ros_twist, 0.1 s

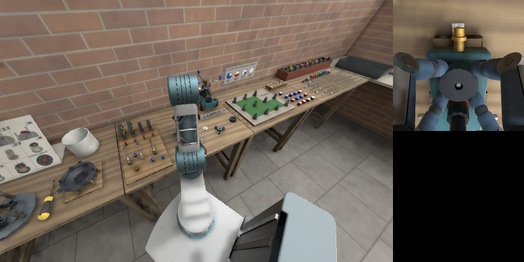R 432 -372 950, 0 0 -100, -95 -32 0, 46, tips 0 -33 156, 33 0 156, 0 32 156, -32 0 156. Base. Head -54 46. Camera -13 98 1557, 40 -56 -72, -81 -59 0

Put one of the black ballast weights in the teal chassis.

twist: {linear: {x: 0.002, y: -0.003, z: -0.023}, angular: {x: 0.00, y: 0.00, z: 0.00}}
gripper: {position: 0.031}
thumb: {thumb_x: 0.000, thumb_y: 0.000, thumb_z: 0.000}
index: {index_x: 0.010, index_y: 0.010, index_z: 0.000}
middle: {middle_x: 0.000, middle_y: 0.016, middle_z: 0.017}
ring: {ring_x: -0.010, ring_y: 0.010, ring_z: 0.010}
cmd_vel: {linear: {x: 0.000, y: 0.000}, angular: {z: 0.00}}
head: {pan: 0.00, tilt: 0.00}
